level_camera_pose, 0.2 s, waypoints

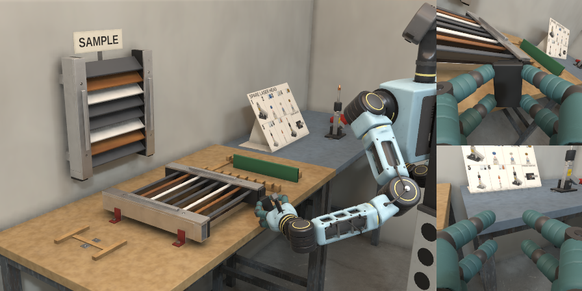R 667 647 1933, -53 0 85, 85 0 53, 26, tips 18 -21 131, 19 21 131, -19 21 131, -19 -21 131. L 156 594 1337, -30 5 95, 87 -40 29, 23, tips 19 18 130, 19 -21 131, -19 -21 131, -19 19 131. Base. Camera 694, 0 29 96, 100 -1 0
R667662733447500585585500553026t500500500i500500500m500500500r500500500 L539649584470505595587460529023t500500500i500500500m500500500r500500500 B500500500

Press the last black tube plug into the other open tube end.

Rt500499500m500501500 L530653575451505587582470548008t500478490i500538479m500538478r500463479
